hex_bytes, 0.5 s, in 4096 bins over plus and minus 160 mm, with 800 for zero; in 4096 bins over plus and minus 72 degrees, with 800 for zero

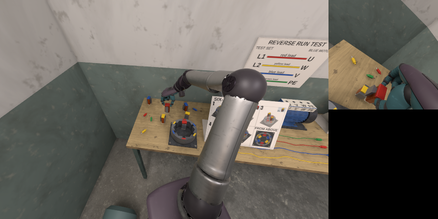R 21 554 586, 0 100 1, -98 -1 21, 15, tips 15 25 125, 15 67 125, 7 45 63, -10 42 56, -22 42 51. Camera 735, 0 72 70, 100 0 0

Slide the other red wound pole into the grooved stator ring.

C8737C90A8028037B0FE38008008008008008008008008007FE80E7F1800800800
